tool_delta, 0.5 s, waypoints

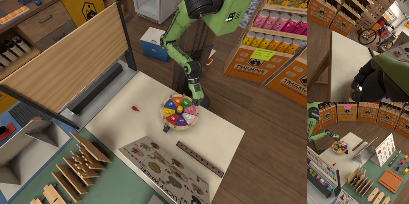R 215 780 402, -5 99 -12, 35 -9 -93, 6, tips 14 36 124, 24 55 125, 6 59 126, -10 43 56. Base. Camera 849, -6 89 46, 100 6 0

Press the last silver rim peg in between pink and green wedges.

R499493499500500500503t500500500i500502500m500502500r500500500
